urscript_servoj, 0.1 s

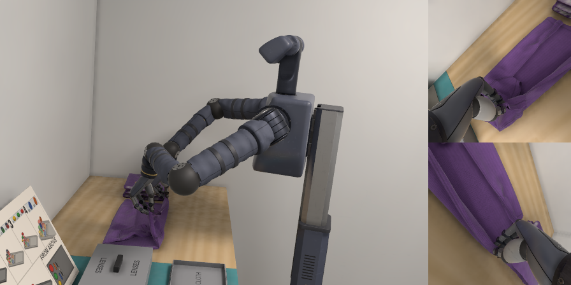R joints 83 25 -118 89 62 -65 48, 521 -153 854, -28 -46 -84, 85 30 -44, 0, tips 15 39 125, 21 52 125, 5 51 127, -13 47 122, -28 49 109. L joints 53 45 -68 108 55 -82 64, 471 165 910, -40 -11 -91, -91 -6 41, 0, tips 13 -38 125, 19 -52 126, 4 -53 125, -12 -47 122, -28 -49 109. Torso joints 773. Base. Camera -99 1748 1536, 21 -95 -21, -97 -24 9
servoj([1.4552, 0.4287, -2.0549, 1.5560, 1.0739, -1.1411, 0.8381]) # right
rq_move(255) # right
set_thumb([0.015, 0.039, 0.125]) # right
set_index([0.021, 0.052, 0.125]) # right
set_middle([0.005, 0.051, 0.127]) # right
set_ring([-0.013, 0.047, 0.122]) # right
set_little([-0.028, 0.049, 0.109]) # right
servoj([0.9179, 0.7912, -1.1952, 1.8785, 0.9540, -1.4254, 1.1160]) # left
rq_move(255) # left
set_thumb([0.013, -0.038, 0.125]) # left
set_index([0.019, -0.052, 0.126]) # left
set_middle([0.004, -0.053, 0.125]) # left
set_ring([-0.012, -0.047, 0.122]) # left
set_little([-0.028, -0.049, 0.109]) # left
set_torso([0.773])
set_base([0.000, 0.000, 0.0000])

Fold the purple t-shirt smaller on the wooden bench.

servoj([1.4422, 0.3764, -2.0467, 1.4540, 1.1570, -1.1667, 0.7376]) # right
set_thumb([0.018, 0.062, 0.116]) # right
set_index([0.020, 0.041, 0.121]) # right
set_middle([0.005, 0.043, 0.122]) # right
set_little([-0.027, 0.049, 0.109]) # right
servoj([0.9321, 0.7437, -1.1861, 1.7179, 1.0262, -1.4038, 1.0069]) # left
set_thumb([0.017, -0.062, 0.116]) # left
set_index([0.019, -0.038, 0.120]) # left
set_middle([0.005, -0.047, 0.123]) # left
set_ring([-0.012, -0.047, 0.121]) # left
set_base([0.000, 0.000, 0.0001])
